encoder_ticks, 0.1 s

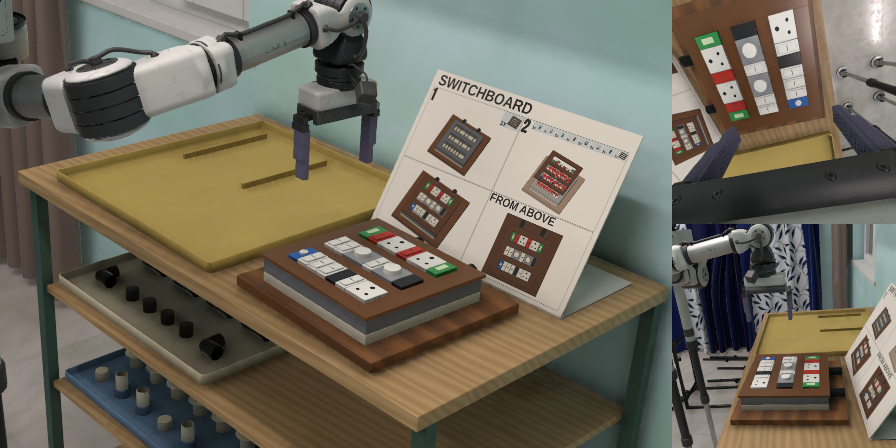R joints 100 102 -79 94 103 -100 -87, 565 -406 227, 0 0 -100, -99 11 0, 110. Torso joints 636. Base. Camera -545 -1455 818, 66 62 -41, 70 -71 5
3184,3210,1153,3117,3225,911,1057,110,636,0,0,2048

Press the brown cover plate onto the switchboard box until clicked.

3191,3221,1153,3123,3239,911,1059,110,636,0,0,2048
